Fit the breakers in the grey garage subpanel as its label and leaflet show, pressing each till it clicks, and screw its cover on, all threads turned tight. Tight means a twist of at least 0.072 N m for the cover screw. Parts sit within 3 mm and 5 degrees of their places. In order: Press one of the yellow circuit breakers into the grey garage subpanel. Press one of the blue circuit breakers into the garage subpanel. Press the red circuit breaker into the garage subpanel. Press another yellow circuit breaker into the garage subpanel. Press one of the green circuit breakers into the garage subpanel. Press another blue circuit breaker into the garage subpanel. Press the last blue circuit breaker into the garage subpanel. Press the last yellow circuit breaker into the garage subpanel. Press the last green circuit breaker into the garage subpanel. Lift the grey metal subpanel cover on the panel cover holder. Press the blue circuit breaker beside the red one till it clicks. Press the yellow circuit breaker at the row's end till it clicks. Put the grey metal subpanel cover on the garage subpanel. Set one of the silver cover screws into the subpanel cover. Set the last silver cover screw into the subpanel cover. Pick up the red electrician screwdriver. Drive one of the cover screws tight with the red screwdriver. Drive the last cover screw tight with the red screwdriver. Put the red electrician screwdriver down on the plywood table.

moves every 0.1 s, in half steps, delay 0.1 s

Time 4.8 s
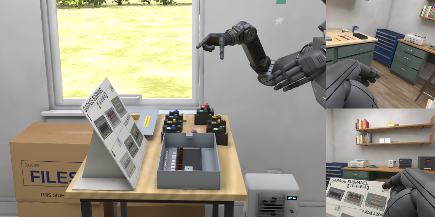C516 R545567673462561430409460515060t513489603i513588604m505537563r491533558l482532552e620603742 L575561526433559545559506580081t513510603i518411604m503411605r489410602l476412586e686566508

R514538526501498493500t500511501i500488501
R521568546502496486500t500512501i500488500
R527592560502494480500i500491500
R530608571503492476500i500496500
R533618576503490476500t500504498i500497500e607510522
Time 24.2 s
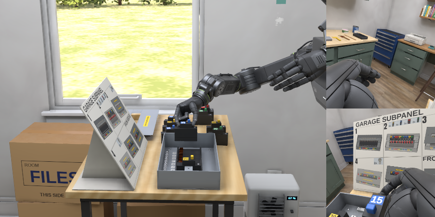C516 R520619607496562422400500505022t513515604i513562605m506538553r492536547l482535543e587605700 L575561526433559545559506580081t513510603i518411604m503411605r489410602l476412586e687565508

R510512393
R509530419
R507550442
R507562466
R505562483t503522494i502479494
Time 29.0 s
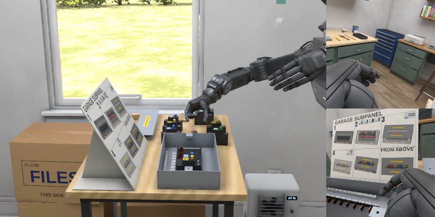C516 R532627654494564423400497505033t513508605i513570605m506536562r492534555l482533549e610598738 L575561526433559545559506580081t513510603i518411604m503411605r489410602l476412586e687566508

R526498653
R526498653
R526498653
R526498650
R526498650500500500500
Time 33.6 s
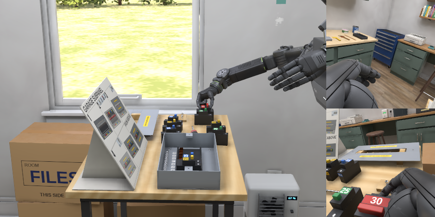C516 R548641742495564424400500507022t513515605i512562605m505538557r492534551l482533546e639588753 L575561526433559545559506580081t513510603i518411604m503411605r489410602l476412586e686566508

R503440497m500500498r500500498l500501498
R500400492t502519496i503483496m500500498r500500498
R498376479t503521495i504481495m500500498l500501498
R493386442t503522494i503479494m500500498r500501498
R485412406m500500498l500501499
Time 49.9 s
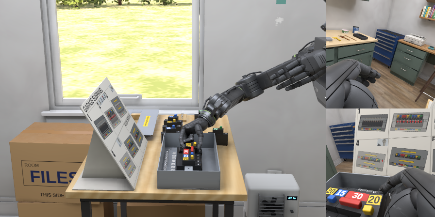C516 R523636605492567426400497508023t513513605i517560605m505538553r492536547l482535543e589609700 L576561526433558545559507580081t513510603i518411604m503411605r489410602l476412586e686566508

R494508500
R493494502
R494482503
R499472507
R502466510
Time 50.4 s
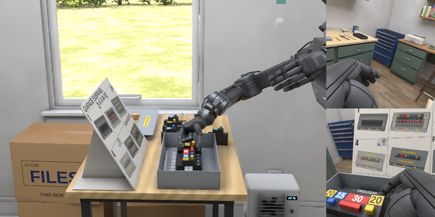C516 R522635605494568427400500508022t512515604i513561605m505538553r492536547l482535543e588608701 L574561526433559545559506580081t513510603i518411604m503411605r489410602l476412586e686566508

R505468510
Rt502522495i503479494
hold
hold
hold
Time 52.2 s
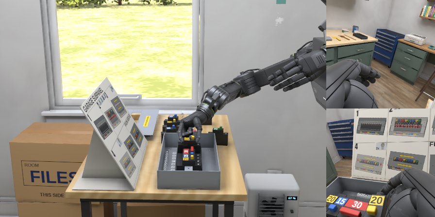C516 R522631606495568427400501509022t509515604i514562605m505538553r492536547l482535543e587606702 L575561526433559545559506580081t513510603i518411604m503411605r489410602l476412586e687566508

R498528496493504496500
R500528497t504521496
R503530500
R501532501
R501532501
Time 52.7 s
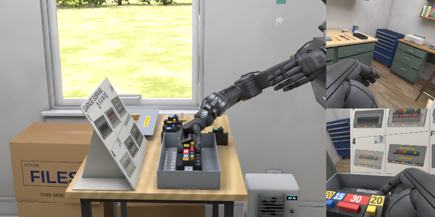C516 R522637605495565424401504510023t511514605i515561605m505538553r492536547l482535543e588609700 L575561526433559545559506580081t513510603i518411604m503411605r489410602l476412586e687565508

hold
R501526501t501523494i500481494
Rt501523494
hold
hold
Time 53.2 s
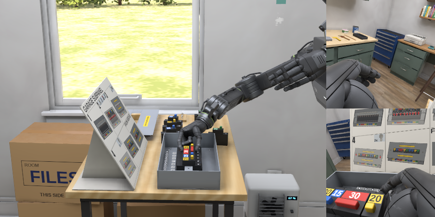C516 R522638605494565424401503510022t514516604i516562605m505538553r492536547l482535543e589610700 L575561526433559545559506580081t513510603i518411604m503411605r489410602l476412586e687565508

R501506501t500517497i499485497
R501498501t500505499i500494499
R501496501t500499500i500500501
R501494501t500498500i500501500
R502474507t500498500i500501500
R505452515t501498500i500502500
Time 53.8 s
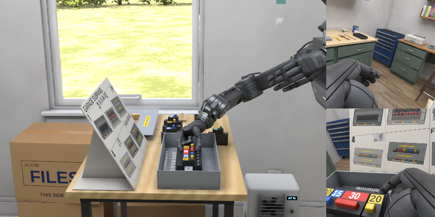C516 R522638606495565425401504510026t513513604i516564606m505538553r492536547l482535543e589610700 L574561526433559545559506580081t513510603i518411604m503411605r489410602l476412586e686565508

R515434538500502500500t501494500i500506500m500500501r500499501l500500501e496466543
R527430562t500495500i499506500m500499505r500499504l501498502
R545448590500504500500t499496500i498504500r500499503l500499504
R558470612501504501500t499499500m500500505r500499506l500499503
R568488627501506501500t499500500i498500500m500500505
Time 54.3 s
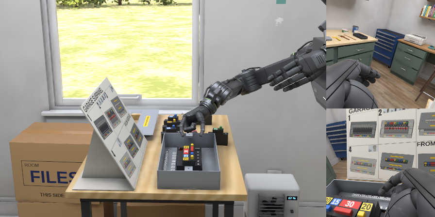C516 R526627615493565425401503512033t514508604i514570606m505537557r492535550l482533546e590605709 L575561526433559545559506580081t513510603i518411604m503411605r489410602l476412586e687566508

R572496632501506501500i499500500r500499504l500500501e582488621
R575500635501506501500m500499503l500500501e591476620
R575500635503506503500l500500501
R576500636503506503500m500500501l500500501
R577502635501506501500l501500503
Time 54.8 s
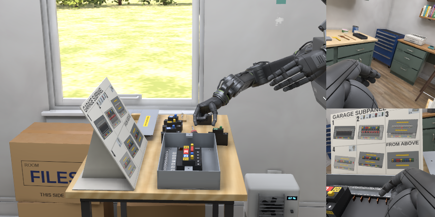C516 R541626644487566426402501518033t513508604i513570606m505536562r492534555l482533548e610601736 L575561526433559545560506580081t513510603i518411604m503411605r489410602l476412586e687566508

R574506632501504501500
R570512625501504501500
R559518608
R547522583
R531516552
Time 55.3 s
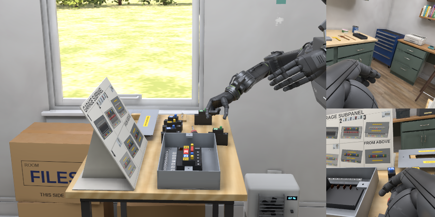C516 R552628665484567427402500521033t513508604i513570606m505537562r492534555l482533550e628593749 L575561526433559545560506580081t513510603i518411604m503411605r489410602l476412586e686566508

hold
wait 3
R501500501
hold
R500500500
R500502500
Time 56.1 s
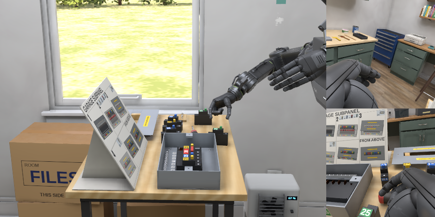C516 R555630670485567427402500520033t513508604i513570606m505537562r492534555l482533550e635589752 L575561526433559545559506580081t513510603i518411604m503411605r489410602l476412586e686565508

hold
hold
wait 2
R498510485
R496522469
R494536459
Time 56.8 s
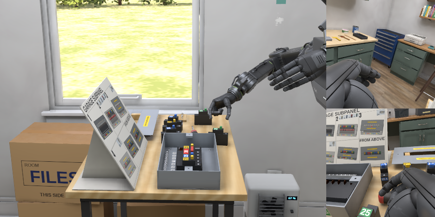C516 R555631669485567427402500520033t513508604i513570606m505537562r492534555l482533550e633591751 L575561526433559545559506580081t513510603i518411604m503411605r489410602l476412586e686566508

R494544462e471540479
R496548472
R498544482
R501532490
hold
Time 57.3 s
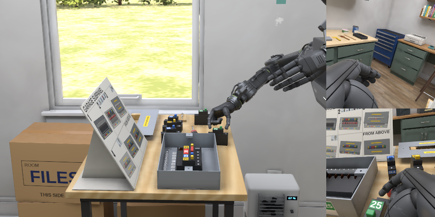C516 R553640663485567427402500520033t513508604i513570606m505537562r492534555l482533550e629598748 L575561526433559545559506580081t513510603i518411604m503411605r489410602l476412586e686566508

hold
hold
hold
Rt500503500i500498500
Rt500509500i500492500
Rt500512500i500489500
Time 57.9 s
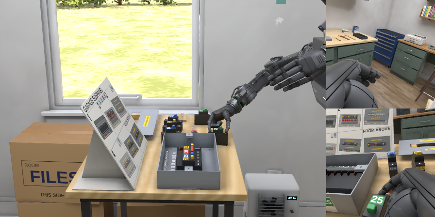C516 R553641662485567427402500520029t513511604i513568606m505537562r492534555l482533550e629599747 L575561526433559545559506580081t513510603i518411604m503411605r489410602l476412586e686566508

Rt500504500i500497500
Rt501510498i501491498m500500498r500500499l500500498
Rt501518496i502483496m500500497r500500497
Rt501521495i502480495
Rt501522495i502479495m500500497l500500498
Ri502479494r500500498
Rt502521495m500500497r500500498l501500498
R500494500r500500498l501501498
R500472500
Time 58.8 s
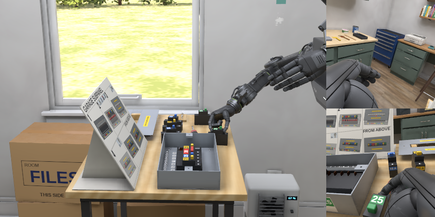C516 R553641662485567427402500520021t513516604i513563605m505537557r492533551l482533547e629599747 L575561526433559545559506580081t513510603i518411604m503411605r489410602l476412586e686566508

R501442499m500500498r500500498l500500498
R498406496
R494384486499498501500
R478388459499496501500m500500498r499501499l500501499
R460412428500492500500e417498463
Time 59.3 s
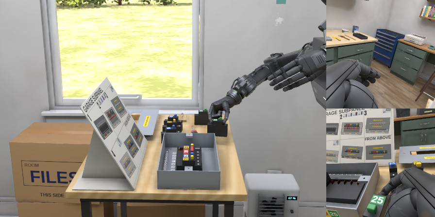C516 R553630662485567427402500521021t513516604i513563605m505537555r492533549l482534544e628594749 L575561526433559545559506580081t513510603i518411604m503411605r489410602l476412586e686566508

R441444401500490500500e389518435
R429470385500490500500e380526418
R426486376499490501500m500501499r500501499l500501499
R425494375499490501500
R426496373499490501500
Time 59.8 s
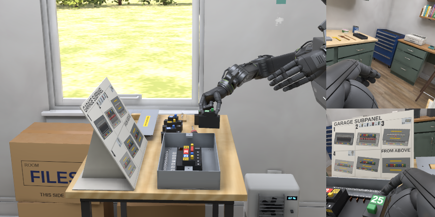C516 R542618644489567426401500515021t513516604i513563605m505537553r491534548l482535544e609597737 L574561526433559545559506580081t513510603i518411604m503411605r489410602l476412586e686566508

R426498376501490501500
R434504386500492500500e423506392
R441510401499492501500e437502403
R454530423
R466548445500496503500
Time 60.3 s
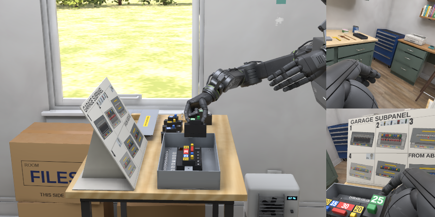C516 R527619619495567426400501507022t513516604i513563605m505538552r492535547l482536543e589600713 L574561526433559545559506580081t513510603i518411604m503411605r489410602l476412586e687566508

R479562467
R491564483
R497548494
hold
hold
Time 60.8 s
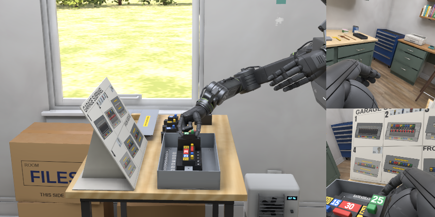C516 R523629612496567426400500505022t513516604i513563605m505538552r492535547l482536543e589605708 L575561526433559545559506580081t513510603i518411604m503411605r489410602l476412586e687566508

R503502503
hold
hold
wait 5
R503508500
R503520497501500499500
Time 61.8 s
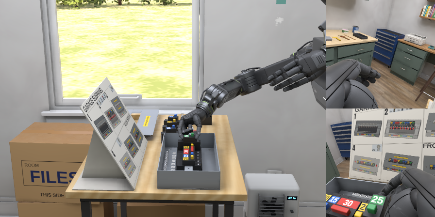C516 R523630613495567426400500506022t513516604i513563605m505538552r492535547l482536543e589605708 L575561526433559545559506580081t513510603i518411604m503411605r489410602l476412586e687566508

R503526497
R503528497
R501528499
R503528500
R503530500
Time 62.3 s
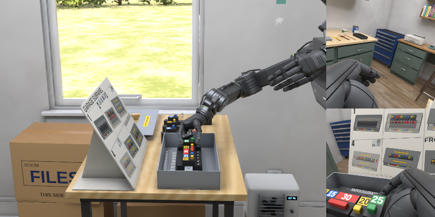C516 R523636612496567426400500506022t513516604i513563605m505538552r492535547l482536543e590608706 L575561526433559545559506580081t513510603i518411604m503411605r489410602l476412586e687566508

R501530501e503508494
R501528501
hold
hold
hold
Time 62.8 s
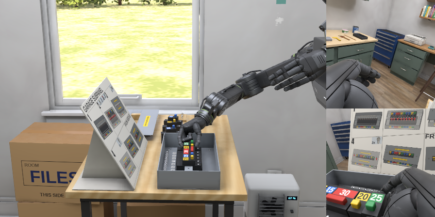C516 R523638612495567426400499505021t516517604i514564605m505538552r492535547l482536543e590608706 L575561526433559545559506580081t513510603i518411604m503411605r489410602l476412586e686566508

hold
hold
R501504501t499511498i500489498r500501500
R503496503t500499500i500499500r500500499
Ri500501500r500499500
R503492503t500498500i500501500r500499500
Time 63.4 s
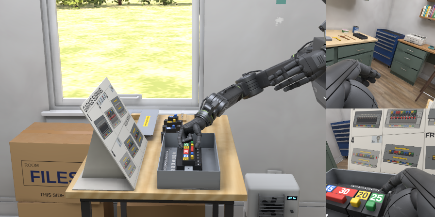C516 R523638612496567426400500506023t516516604i514565605m505538552r492535547l482536543e590608706 L575561526433559545559506580081t513510603i518411604m503411605r489410602l476412586e686566508

R503474506t500498500i500502500
R504454514t500498500i500502500
R500436535499502499500t499494500i499506500m500499504r500500503l500498502
R499432558t498494500i499504500m500498506r500499503l500499502
R494448589497504500500i499502500m500499507r500499506l500499503e518460570
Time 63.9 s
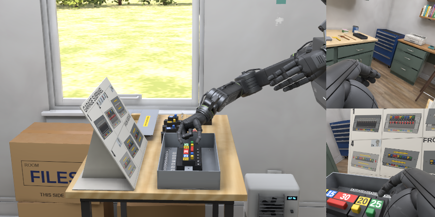C516 R523632615496567426400501506029t515511604i514570605m505537554r492534548l482535544e590604710 L575561526433559545559506580081t513510603i518411604m503411605r489410602l476412586e687566508

R493468615497506500500t498498500i499500500m500500505l500499502e532466583
R491486632497508500500m500500504l501498503e544470588
R490494639497510500500m500500503r500500502l501499503e551472587
R489498644497510500500l501499502e554470584
R490500645497508500500r500500501e556468578
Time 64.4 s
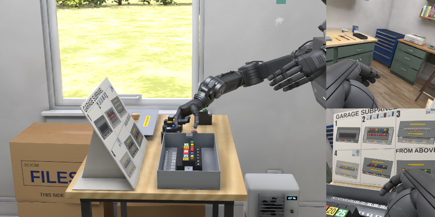C516 R521626634492566425401501511033t513508604i513571605m505536561r492533554l482533548e596599723 L575561526433559545560506580081t513510603i518411604m503411605r489410602l476412586e687565508

R490500645497508500500r500500501l500500501e556466572
R489500646496510502500l500500501e554462565
R489500646496510502500e552462558
R487498645496510502500l500500501e549464550
R487498645497510500500e546472542
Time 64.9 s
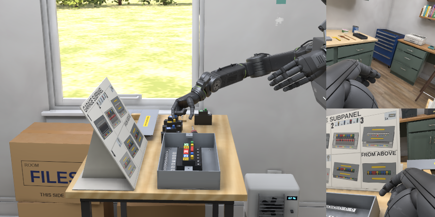C516 R518627665487564424401500517033t513508604i513571605m505536562r492533555l482532549e609591740 L575561526433559545559506580081t513510603i518411604m503411605r489410602l476412586e687566508

R489498644497510500500
R489498644497510500500
R489500644497510500500
R490506639499508501500
R491512632499506501500
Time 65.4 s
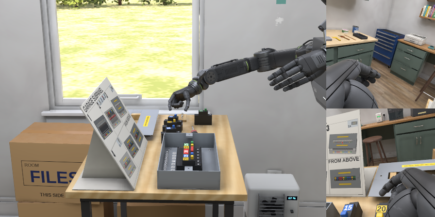C516 R515627694482563424403501524033t513508604i513571605m505536562r492533555l482532550e617590745 L575561526433559545559506580081t513510603i518411604m503411605r489410602l476412586e687566508

R493518609
R496520585499502501500
R498516552
hold
hold
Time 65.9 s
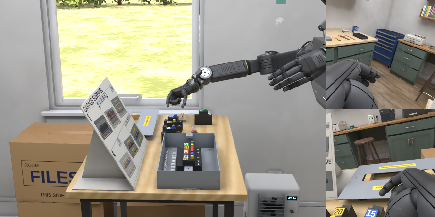C516 R514630712480562424403501526033t513508604i513571605m505536562r492533555l482532550e619593745 L575561526433559545559506580081t513510603i518411604m503411605r489410602l476412586e686566508

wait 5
R501498499
hold
hold
R496510480
R493524466
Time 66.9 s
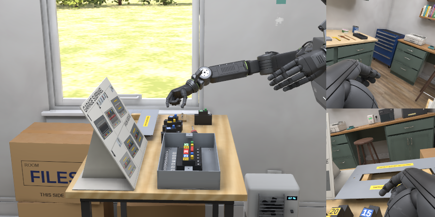C516 R514630712480562424403501526033t513508604i513571605m505536562r492533555l482532550e619593745 L575561526433559545559506580081t513510603i518411604m503411605r489410602l476412586e686566508

R489536458
R490544461501500501500
R493546469
R496546480
R499534489
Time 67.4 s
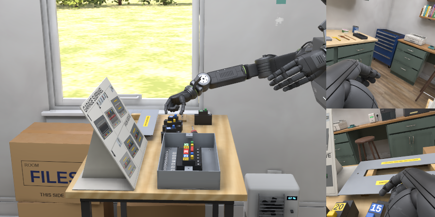C516 R512638705480562424403500526033t513508604i513571605m505536562r492533555l482532550e616598742 L575561526433559545559506580081t513510603i518411604m503411605r489410602l476412586e686566508

hold
hold
hold
hold
Rt500503500i500497500
Rt500509500i500491500
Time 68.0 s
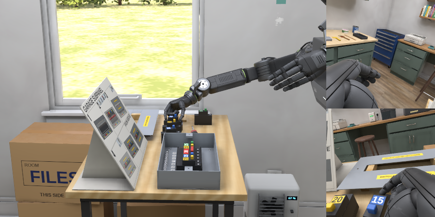C516 R511641704480562424403500526033t513508604i513571605m505536562r492533555l482532550e615599741 L575561526433559545559506580081t513510603i518411604m503411605r489410602l476412586e687566508

Rt500502500i500496500
Rt500507500i501493500m500500499r500501500
Rt500514498i501487498m500500498r500500498l500500498
Rt501522495i502479495m500500497l501500498
Rr500500497
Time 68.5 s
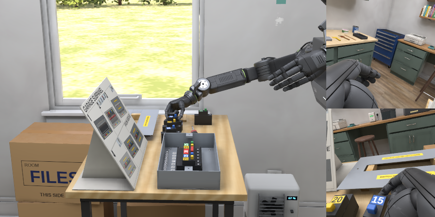C516 R511641704480562424403500526022t513515604i513563605m505536561r492534554l482533549e615599741 L575561526433559545559506580081t513510603i518411604m503411605r489410602l476412586e687566508

Rt502522495i503479495m500500497l501501498
Rr500500498
Rm500500497r500500498l500500498
R501494501r500500498l500500498
R503468500e499476510
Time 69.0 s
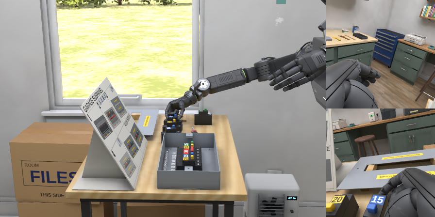C516 R511641704480562424403500526021t513516604i514563606m505536556r492533551l483533546e615599741 L575561526433559545559506580081t513510603i518411604m503411605r489410602l476412586e687566508

R503438500i501479494m500500498r500500498l500500498
R504400493
R505378480500498500500
R510388444500496500500m500501498r500501499l500501499
R515414406500492500500
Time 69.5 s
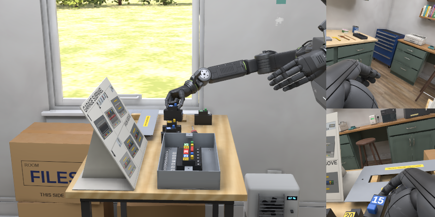C516 R512624702480562424403500525021t513516604i512563605m505537554r492534549l482533544e616589745 L575561526433559545559506580081t513510603i518411604m503411605r489410602l476412586e687566508

R519450374500490500500
R521474357500490500500e467484483
R524490349500490500500r499501499l500501499e458490475
R525494347500488500500
R525496347499488501500
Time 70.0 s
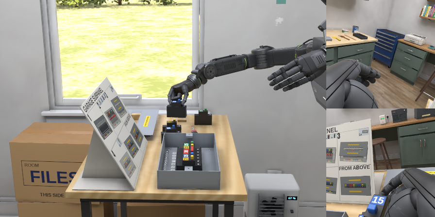C516 R515618675485563424402500519021t513516604i512563605m505537553r491535548l482535543e610586742 L575561526433559545559506580081t513510603i518411604m503411605r489410602l476412586e687566508

R525498347499488501500
R524498346497490500500
R524498346499490499500
R524498346500490500500e440530429
R522498350500490500500e441528422
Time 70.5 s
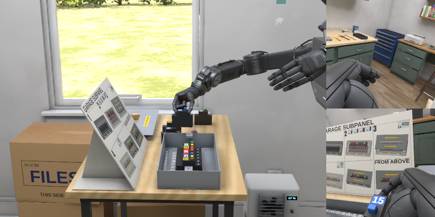C516 R519619648491563423401500512021t513516604i512563605m505537553r491535547l482535543e601590734 L575561526433559545559506580081t513510603i518411604m503411605r489410602l476412586e687566508

R522500363499490501500e447526422
R520508380499492501500e457530426
R518528406499494501500e470534438
R514548429500496500500
R509562457
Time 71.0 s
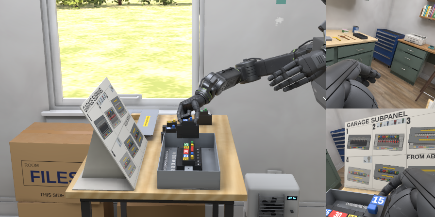C516 R523622622495563422400500506021t513516604i512563605m505537553r491535547l482535543e591598717 L575561526433559545559506580081t513510603i518411604m503411605r489410602l476412586e687566508

R507564477500498500500
R504546493
R504526498
hold
hold
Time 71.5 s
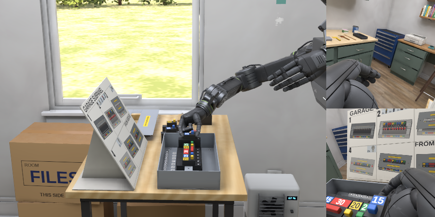C516 R523631619496563422400500505021t513516604i512563605m505537553r491535547l482535543e591603714 L575561526433559545559506580081t513510603i518411604m503411605r489410602l476412586e687566508

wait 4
R502496504
hold
hold
hold
R503508500
R503520497500502503500
R501526496
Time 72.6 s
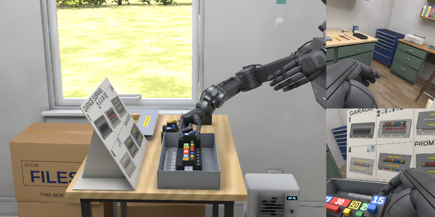C516 R523631619496563422400500505021t513516604i512563605m505537553r491535547l482535543e591604714 L575561526433559545559506580081t513510603i518411604m503411605r489410602l476412586e687566508

R501528496500502503500
R501528499
R501528501
R501528501
R501530501
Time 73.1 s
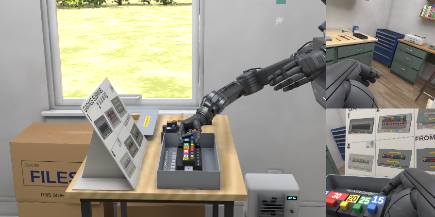C516 R523636618494562422400498506021t514516605i513563605m505537553r491535547l482535543e593607712 L575561526433559545559506580081t513510603i518411604m503411605r489410602l476412586e687566508

R501526501
R501522501t498521494r500501499
hold
Rt498520495
hold
